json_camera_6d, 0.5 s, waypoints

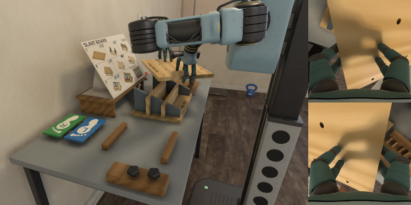R 70 -251 1204, 11 99 4, -24 -2 97, 79, tips 19 -48 132, 19 47 131, -19 48 131, -19 -47 132. L 145 -137 963, -10 68 73, -24 -73 64, 76, tips 19 47 131, 19 -46 131, -19 -46 131, -19 47 131. Base. Camera 499, 0 -91 -42
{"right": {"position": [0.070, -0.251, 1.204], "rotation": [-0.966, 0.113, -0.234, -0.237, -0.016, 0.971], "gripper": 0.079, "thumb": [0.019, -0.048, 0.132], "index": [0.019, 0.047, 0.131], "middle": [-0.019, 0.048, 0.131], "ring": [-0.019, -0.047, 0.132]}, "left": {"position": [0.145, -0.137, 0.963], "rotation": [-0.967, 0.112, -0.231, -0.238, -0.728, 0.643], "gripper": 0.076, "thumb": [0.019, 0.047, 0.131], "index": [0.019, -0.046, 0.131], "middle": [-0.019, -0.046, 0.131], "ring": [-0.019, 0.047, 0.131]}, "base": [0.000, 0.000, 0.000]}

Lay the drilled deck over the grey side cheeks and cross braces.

{"right": {"position": [0.106, -0.234, 1.182], "rotation": [-0.987, -0.143, 0.080, 0.086, -0.036, 0.996], "gripper": 0.075, "thumb": [0.019, -0.053, 0.131], "index": [0.019, 0.039, 0.132], "middle": [-0.019, 0.034, 0.132], "ring": [-0.019, -0.053, 0.131]}, "left": {"position": [0.072, -0.123, 0.950], "rotation": [-0.985, -0.150, 0.079, 0.165, -0.739, 0.653], "gripper": 0.070, "thumb": [0.019, 0.052, 0.131], "index": [0.019, -0.033, 0.133], "middle": [-0.019, -0.033, 0.133], "ring": [-0.019, 0.051, 0.131]}, "base": [0.000, 0.000, 0.000]}
